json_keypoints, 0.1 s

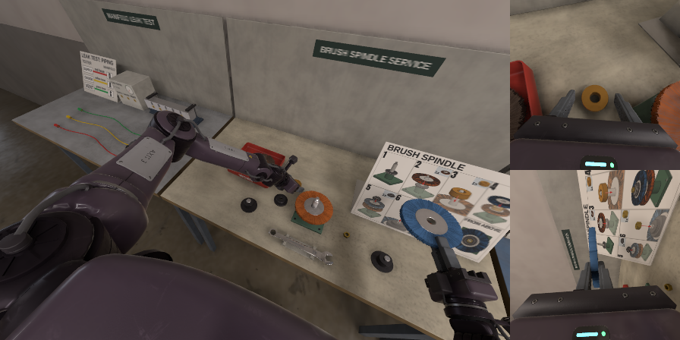R 476 -299 226, 97 26 0, 0 0 -100, 12. L 647 99 27, 58 -35 -73, -50 -86 1, 74. Base. Camera 125 33 707, 57 29 -77, 45 -89 0
{"right": {"points": [360.5, -330.1, 226.0, 476.4, -299.0, 241.9, 476.4, -299.0, 209.8]}, "left": {"points": [577.0, 140.9, 115.6, 623.6, 59.0, 27.7, 670.7, 139.9, 27.1]}, "base": [0.0, 0.0, 0.000]}

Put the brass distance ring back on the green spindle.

{"right": {"points": [360.4, -330.1, 225.9, 476.2, -299.0, 236.8, 476.3, -299.0, 216.6]}, "left": {"points": [579.7, 138.5, 108.5, 626.7, 57.1, 20.5, 673.8, 138.0, 20.6]}, "base": [-0.1, 0.0, 0.000]}
